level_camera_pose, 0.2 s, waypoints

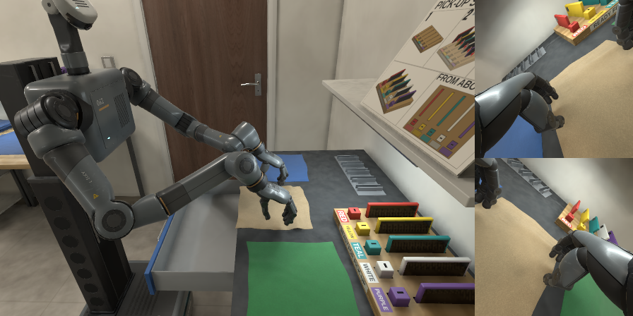R 98 536 654, -1 100 1, 100 1 -2, 37, tips 17 20 124, 26 73 125, 6 74 125, -15 74 121. L 109 540 853, -2 100 0, -100 -2 3, 37, tips 17 -20 123, 26 -74 125, 6 -74 125, -15 -74 121. Base. Camera 1379, -2 45 89, 100 5 0
R524634414499600501600501498037t500500500i500500500m500500500r500500500 L527635463498600500400498503037t500500500i500500500m500500500r500500500 B500500500

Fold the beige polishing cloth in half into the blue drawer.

R522636414499600500600501495037 L525637463499600500400499504038i500499500
